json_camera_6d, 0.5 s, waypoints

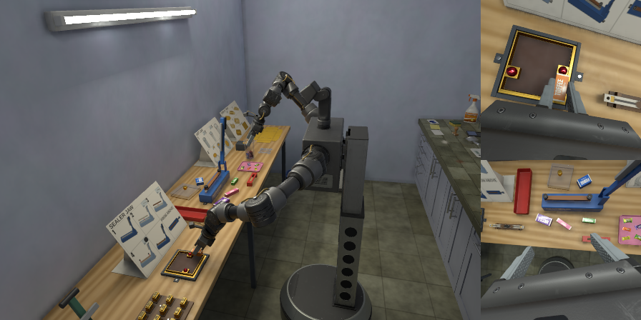R 49 -116 1964, -42 82 39, 2 -42 91, 110. L -206 425 1563, -47 73 50, 28 -41 87, 23. Base. Camera 1076, -6 -91 -41
{"right": {"position": [0.049, -0.116, 1.964], "rotation": [-0.905, -0.394, -0.157, 0.023, -0.415, 0.909], "gripper": 0.110}, "left": {"position": [-0.206, 0.425, 1.563], "rotation": [-0.838, -0.545, 0.018, 0.283, -0.407, 0.869], "gripper": 0.023}, "base": [0.000, 0.000, 0.000]}

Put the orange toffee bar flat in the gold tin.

{"right": {"position": [0.050, -0.117, 1.964], "rotation": [-0.906, -0.392, -0.163, 0.015, -0.414, 0.910], "gripper": 0.110}, "left": {"position": [-0.205, 0.437, 1.569], "rotation": [-0.840, -0.542, 0.025, 0.291, -0.410, 0.864], "gripper": 0.013}, "base": [0.000, 0.000, -0.001]}
